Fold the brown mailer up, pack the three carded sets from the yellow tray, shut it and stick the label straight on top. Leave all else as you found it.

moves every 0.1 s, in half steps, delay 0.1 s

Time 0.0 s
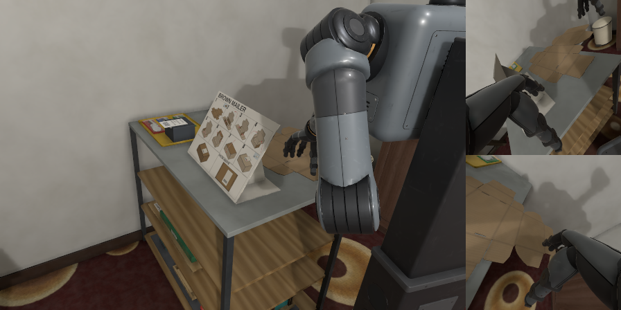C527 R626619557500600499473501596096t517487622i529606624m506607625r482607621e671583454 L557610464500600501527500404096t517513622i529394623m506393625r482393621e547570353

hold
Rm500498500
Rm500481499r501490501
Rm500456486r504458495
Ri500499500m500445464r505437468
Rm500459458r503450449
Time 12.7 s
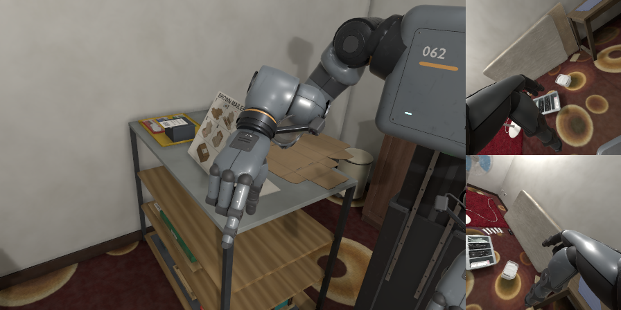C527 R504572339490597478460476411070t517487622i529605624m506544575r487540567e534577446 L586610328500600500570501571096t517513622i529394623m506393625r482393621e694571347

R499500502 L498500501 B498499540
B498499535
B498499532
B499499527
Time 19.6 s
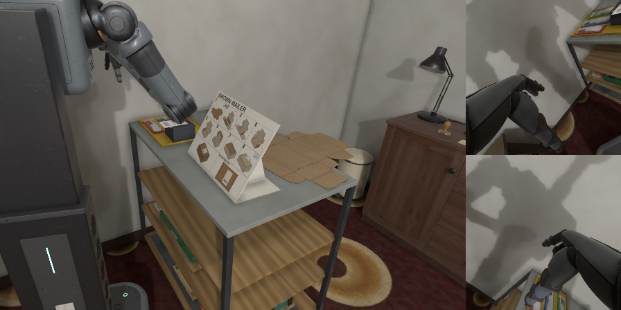C527 R381572570487597520445476580070t517487622i529605624m506544575r487540567e458577488 L329610505500600500526500403096t517513622i529394623m506393625r482393621e291572403

B520500482
R499498496 L499498496 B517500484
B513500486
B509500490
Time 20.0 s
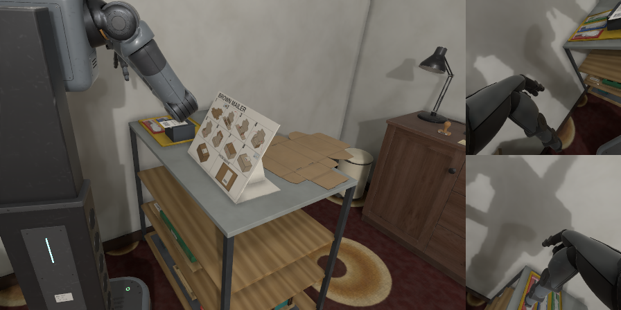C527 R386572577488597520449476582070t517487622i529605624m506544575r487540567e458577491 L331610514500600500521500402096t517513622i529394623m506393625r482393621e287571414

B505500494
B501500495
B500500493
B500500487
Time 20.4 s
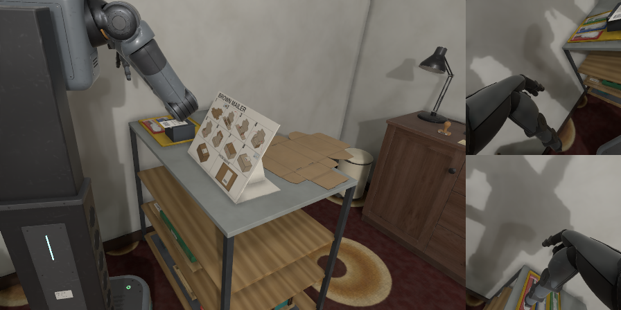C527 R387572577488597521450476583070t517487622i529605624m506544575r487540567e458577492 L331610516500600500520500402096t517513622i529394623m506393625r482393621e287571416

B500500479
B500500473
B500500467
R504500499 L502500499 B500500461
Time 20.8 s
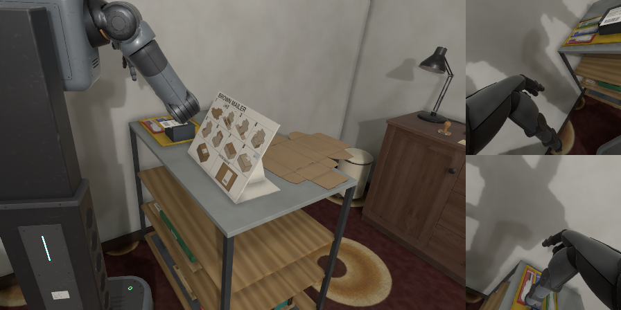C527 R397572576490597521456476587070t517487622i529605624m506544575r487540567e461577485 L336610519500600500512500401096t517513622i529394623m506393625r482393621e284571423

B500500455
B500500449
B499500445
L501500502 B499500440
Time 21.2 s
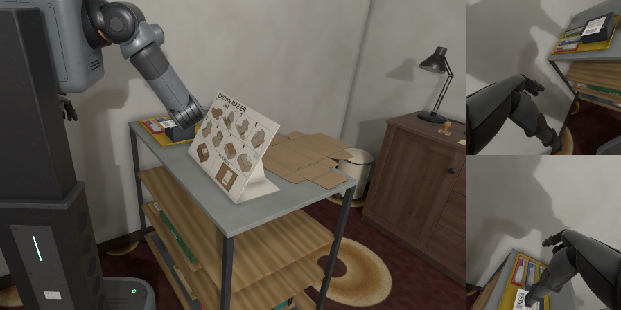C527 R416572570493597523470476592070t517487622i529605624m506544575r487540567e465577470 L347610523500600500497500400096t517513622i529394623m506393625r482393621e281571436

B500500435
B500500430
B500500427
B500500424
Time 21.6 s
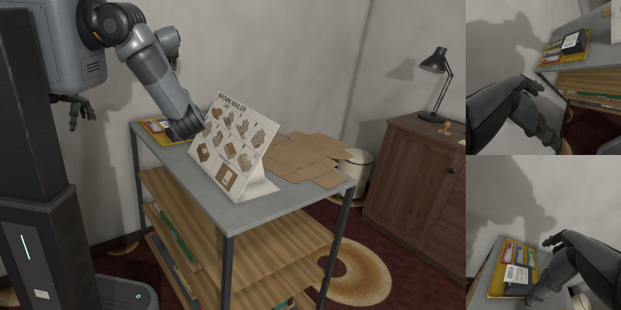C527 R440572558498597524489476597070t517487622i529605624m506544575r487540567e468577450 L363610526500600500476500403096t517513622i529394623m506393625r482393621e280572455

B500500421
R501500498 B499500419
B499500417
B500500416
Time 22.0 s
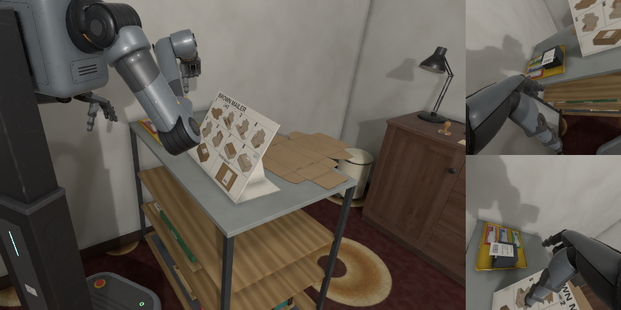C527 R464572538504597524513476596070t517487622i529605624m506544575r487540567e465577426 L382610526500600500453500412096t517513622i529394623m506393625r482393621e284572477

B500500415
B499500416
L500500500 B499500417
B500500419
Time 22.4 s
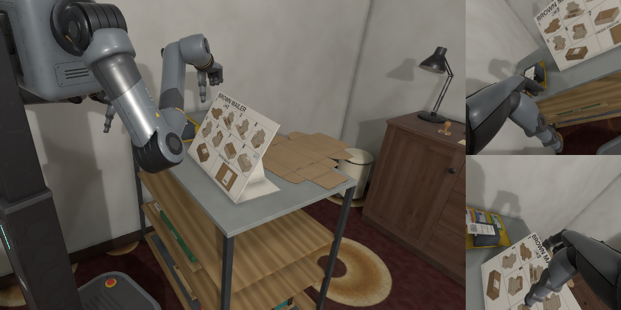C527 R483572511509597522537476590070t517487622i529605624m506544575r487540567e455577403 L401610520500600500433500426096t517513622i529394623m506393625r482393621e294572498

B500500420
B500500423
B500500426
L500500500 B500500430
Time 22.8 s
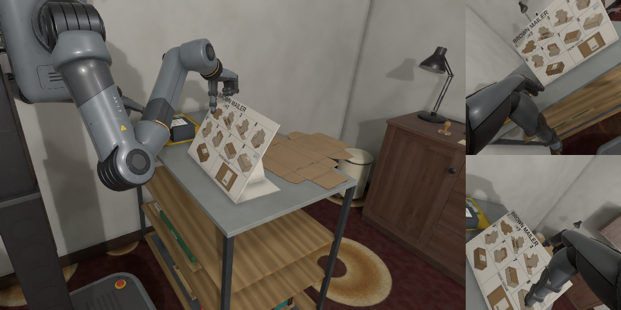C527 R495572483514597519557476578070t517487622i529605624m506544575r487540567e442577385 L416610511500600500417500444096t517513622i529394623m506393625r482393621e307572514

B499500434
B499500439
R499498502 B500500444
B500500449
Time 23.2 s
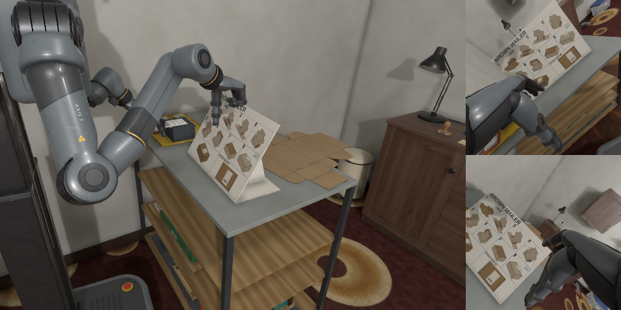C527 R498572459518597516571476566070t517487622i529605624m506544575r487540567e428577372 L427610501501600500408501461096t517513622i529394623m506393625r482393621e321572525

B500500456
B500500462
L498500501 B500500468
B500500474
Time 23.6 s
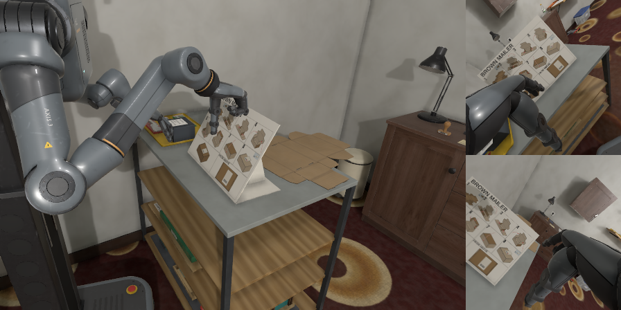C527 R499572443519597514579476557070t517487622i529605624m506544575r487540567e419577366 L433610494500600500404500473096t517513622i529394623m506393625r482393621e330572531

B500500481
R501500502 L501500502 B499500488
B499500495
R499500502
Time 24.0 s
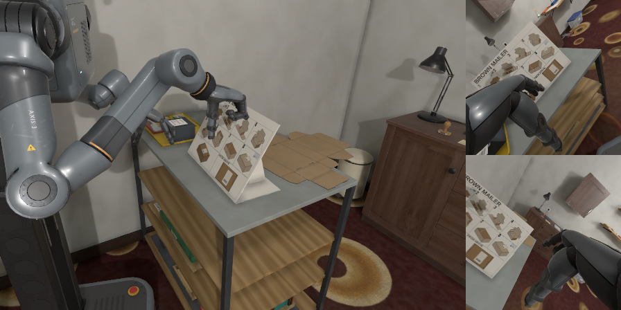C527 R498572438520597513581476553070t517487622i529605624m506544575r487540567e415577364 L435610491500600500403500477096t517513622i529394623m506393625r482393621e333572532

hold
hold
L500500500
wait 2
L538486516501498502500t500496501i500504501m500504500r500505500
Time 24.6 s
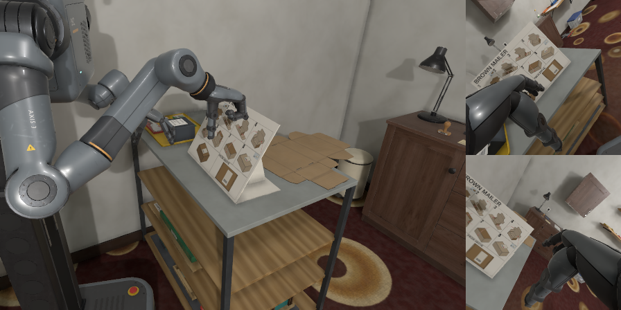C527 R498572438520597513581476554070t517487622i529605624m506544575r487540567e415577364 L435610492501600500403501477096t517513622i529394623m506393625r482393621e333571533

L575472530499494502500t500491502i499509501m500510500r501510500
L592466536499492502500t500490501i499511501m500512500r501512500
L592468536499494504500t500488500i499512500m500512500r501512500e598542493
L589466535499494504500t500489500i499511500m500512500r501512500e603534495
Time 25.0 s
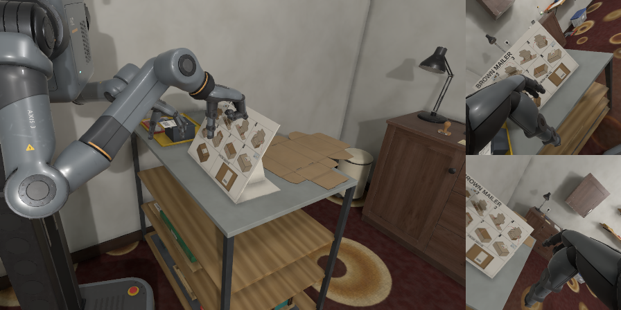C527 R498572438520597513581476554070t517487622i529605624m506544575r487540567e415577364 L450604498499600499404498473082t517503624i528405625m506404625r483404621e352581530

L585460536499492502500t500488500i499511500m500512500r501512500e602526493
L579452535499492502500t500497500i500501500m500501500r500506500
L575444535499490504500t500487500i500505500m500502500r500504500
L570438534499488504500t500498500i500502500m500503500
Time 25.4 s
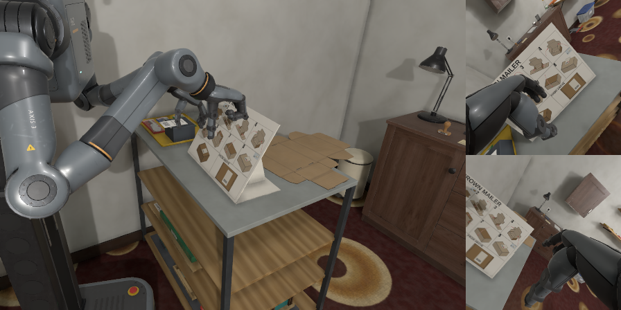C527 R498572438520597513581476554070t517487622i529605624m506544575r487540567e415577364 L468595505495600497406495467062t517492624i527414625m506414625r484417621e375586528

L568432532499488504500t500496500i500504500m500505500r500503500
L564428534499488504500i500501500m500502500
L564430534499488504500t501484498i499509499m500503499
L569444536499488504500t500499500i500502500m500502500
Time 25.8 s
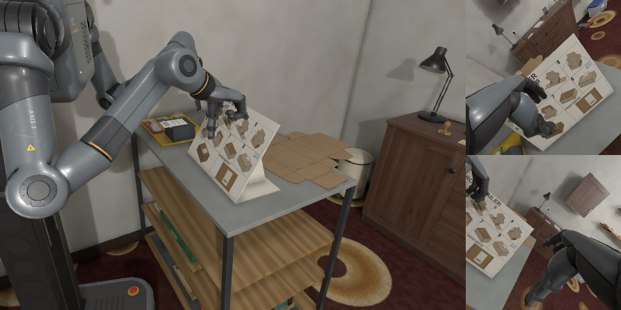C527 R498572438520597513581476554070t517487622i529605624m506544575r487540567e415577364 L483579513491600495409490459052t517486624i527418625m506418625r484419621e398582526

L578460540499490504500t500492499i500505499m500505499
L585482542499492502500t499507500i500497500m500501500
L588500543499494502500e557462517
L580514539500496500500
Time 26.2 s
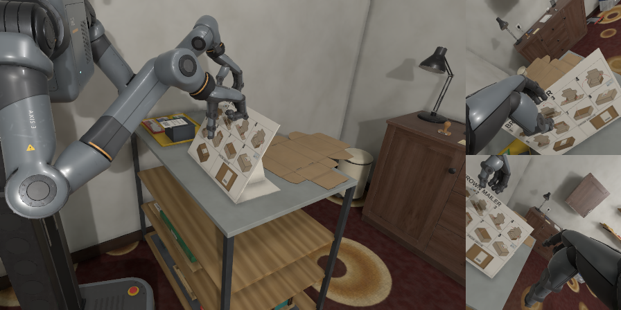C527 R498572438520597513581476554070t517487622i529605624m506544575r487540567e415577364 L500572521488599493413486453044t517482623i526422624m506421624r484420621e415574528

L566522535500496500500
L542530523
L519536509
L504546501
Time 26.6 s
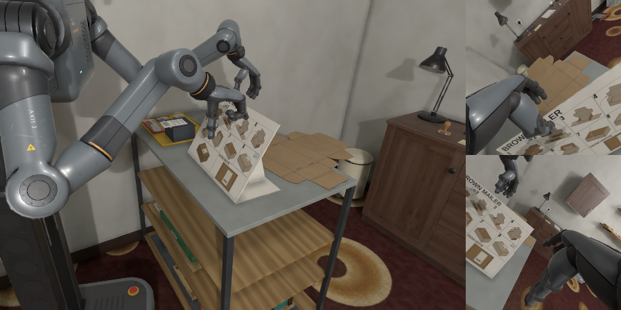C527 R498572438520597513581476554070t517487622i529605624m506544575r487540567e415577364 L513577527486599492414484451049t516486623i527420624m506420624r484420621e419570529

L495552497
L491554496
L490550495
L493532496
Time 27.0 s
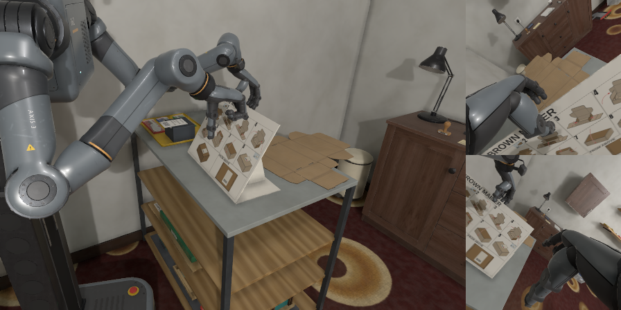C527 R498572438520597513581476554070t517487622i529605624m506544575r487540567e415577364 L512588526487599492414485451049t516486623i527420624m506420624r484420621e414574528

hold
hold
hold
Lt500497500i500503500m500502500r500503500
Lt500495500i500505500m500504500r500505500
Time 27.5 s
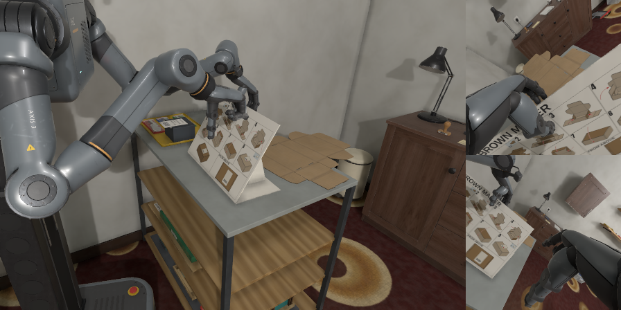C527 R498572438520597513581476554070t517487622i529605624m506544575r487540567e415577364 L511591526487599492414485451048t516485623i527421624m506421624r484420621e413575528

Lm500504500r500505500
Lt500496500i500505500m500504500r500505500
Lt500497500i500504500m500504500r500505500
Lt500497500i500504500m500504500r500505500
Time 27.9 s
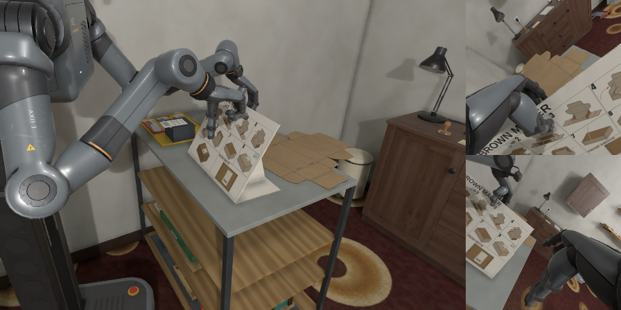C527 R498572438520597513581476554070t517487622i529605624m506544575r487540567e415577364 L511591526487599492414485451037t517480623i526427624m506426624r485427621e413575528

Lt500497500i500504500m500504500r500505500
Lt500497500i500504500m500504500r500505500
Lt500497500i500504500m500504500r500505500
Lt500497500i500504500m500504500r500505500
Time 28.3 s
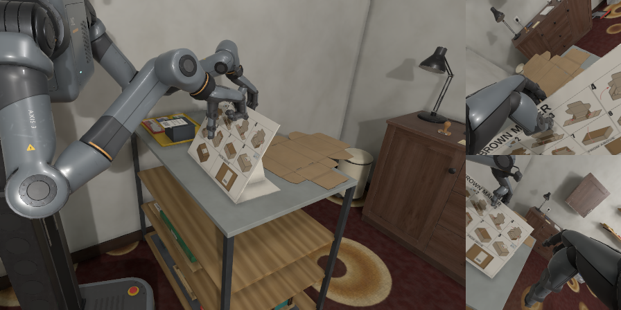C527 R498572438520597513581476554070t517487622i529605624m506544575r487540567e415577364 L511591526487599493414485451029t517477623i525432624m506431624r486433621e413575528

Lt500497500i500504500m500504500r500505500
Lt500497500i500504500m500504500r500505500
Lt500497500i500504500m500504500r500505500
Lt500496500i500504500m500504500r500505500
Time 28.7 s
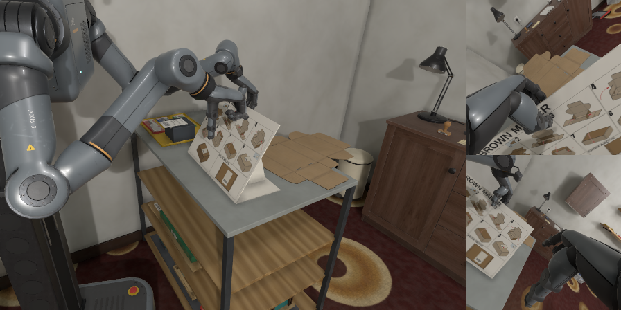C527 R498572438520597513581476554070t517487622i529605624m506544575r487540567e415577364 L511591526487599493414485451021t517474623i525437624m506436624r486439621e413575528

Li500504500m500504500r500505500
Lt500496500i500504500m500504500r500506500
Lt500496500i500505500m500504500r501506500
Lt500496500i500505500m500504500
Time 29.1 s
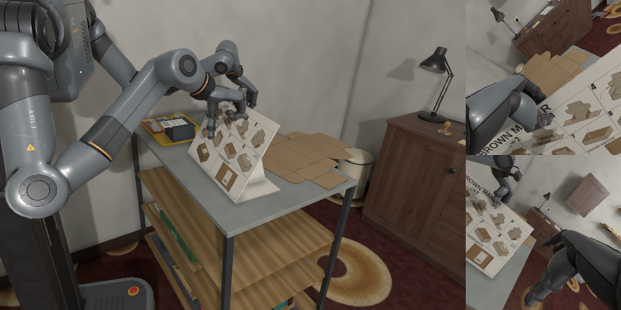C527 R498572438520597513581476554070t517487622i529605624m506544575r487540567e415577364 L511591526487599493414485451012t517470623i525442625m506441624r487446621e413575528

Lt500501500i500505500m500504500
Li500505500m500504500
Lm500504500
Lt500498500i500501500m500499500
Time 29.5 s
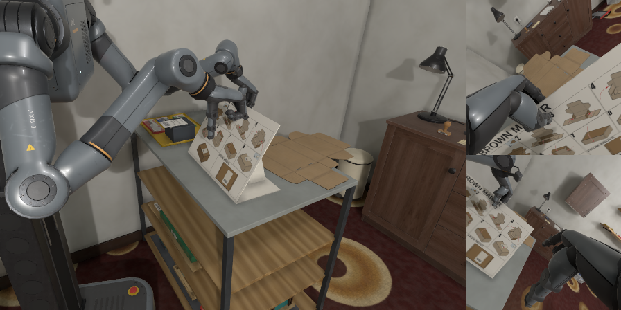C527 R498572438520597513581476554070t517487622i529605624m506544575r487540567e415577364 L511591526487599492414485451007t517470623i524448625m506446624r487448621e413575528

Lt501493499i500502499m500500499
L500500500t500497500i500501500m500502500
Lt500497499i500501499m500501500r500504500
Lt500494499i500503499m500501500r500502499
Lt501490497i500505498m500501499r500503499
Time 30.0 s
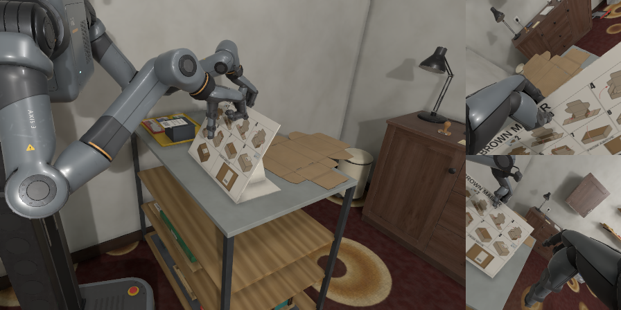C527 R498572438520597513581476554070t517487622i529605624m506544575r487540567e415577364 L511591526487599492414485451002t517467623i524450624m506447624r487449621e413575528

Lr500503499
Lt501491497i500505498m500502499r500503499
hold
Lr500504498
Li500506498m500501500
hold
L495498497
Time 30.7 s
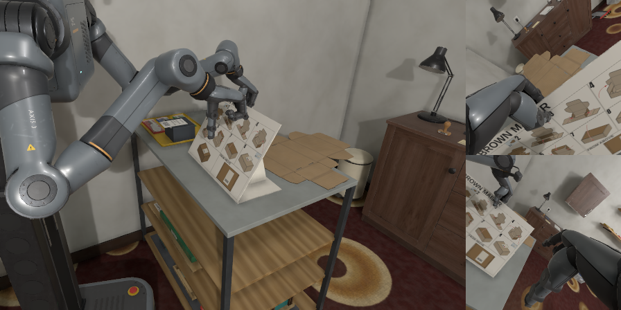C527 R498572438520597513581476554070t517487622i529605624m506544575r487540567e415577364 L511591526487599492414485451000t517466623i524450624m506448623r487449621e413575528

L480488489
L462478478
L454474472
L452476472
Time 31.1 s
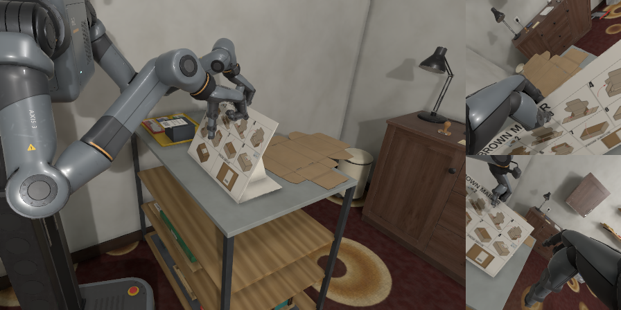C527 R498572438520597513581476554070t517487622i529605624m506544575r487540567e415577364 L506588523487599492414485451000t517466623i524450624m506449623r487450621e410577527

L455476474
L458476477t501491498r500502499
L470470482e494502502
L480462489e507492517
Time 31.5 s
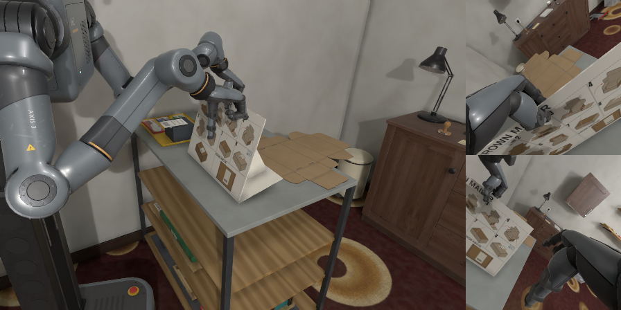C527 R498572438520597513581476554070t517487622i529605624m506544575r487540567e415577364 L496583518488599492414486451000t517466623i524450624m506449623r487450621e406579526

L489452497e518484526
L494452502i499507498m500501500r500501500e523484521
L503458516500500500500
L512470534501500498500
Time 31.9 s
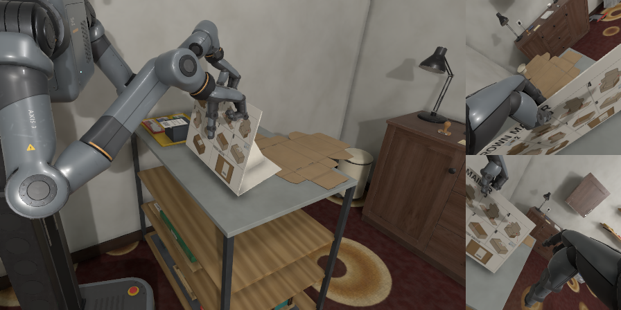C527 R498572438520597513581476554070t517487622i529605624m506544575r487540567e415577364 L494574517488599493414486451000t517465623i524450625m506449624r487450621e410576530

L525480557503500497500t501490498i499508497m500502500r500502499
L532488576503498497500
L535490584503498495500
L535490584503500495500
